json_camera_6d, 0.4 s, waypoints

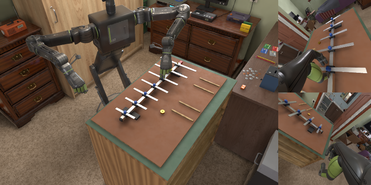R -345 -5 1326, 2 71 70, 76 45 -48, 15, tips 18 26 107, 17 68 107, 6 43 74, -10 40 66, -21 39 60. L 163 -123 1508, 3 72 70, 15 -69 71, 28, tips 15 -25 124, 24 -68 126, 6 -68 126, -10 -40 61, -22 -41 55. Base. Camera 1926, -3 -72 -70
{"right": {"position": [-0.345, -0.005, 1.326], "rotation": [0.655, -0.541, 0.528, 0.755, 0.447, -0.479], "gripper": 0.015, "thumb": [0.018, 0.026, 0.107], "index": [0.017, 0.068, 0.107], "middle": [0.006, 0.043, 0.074], "ring": [-0.010, 0.040, 0.066], "little": [-0.021, 0.039, 0.060]}, "left": {"position": [0.163, -0.123, 1.508], "rotation": [-0.988, -0.084, 0.127, 0.150, -0.692, 0.706], "gripper": 0.028, "thumb": [0.015, -0.025, 0.124], "index": [0.024, -0.068, 0.126], "middle": [0.006, -0.068, 0.126], "ring": [-0.010, -0.040, 0.061], "little": [-0.022, -0.041, 0.055]}, "base": [0.000, 0.000, 0.000]}

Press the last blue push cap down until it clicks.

{"right": {"position": [-0.345, -0.006, 1.326], "rotation": [0.655, -0.541, 0.527, 0.755, 0.447, -0.479], "gripper": 0.015, "thumb": [0.017, 0.025, 0.107], "index": [0.017, 0.068, 0.107], "middle": [0.006, 0.043, 0.074], "ring": [-0.010, 0.040, 0.065], "little": [-0.021, 0.039, 0.060]}, "left": {"position": [0.149, -0.127, 1.482], "rotation": [-0.988, -0.085, 0.128, 0.151, -0.693, 0.705], "gripper": 0.028, "thumb": [0.015, -0.025, 0.124], "index": [0.023, -0.068, 0.126], "middle": [0.006, -0.068, 0.126], "ring": [-0.010, -0.040, 0.065], "little": [-0.021, -0.039, 0.060]}, "base": [0.000, 0.000, -0.001]}
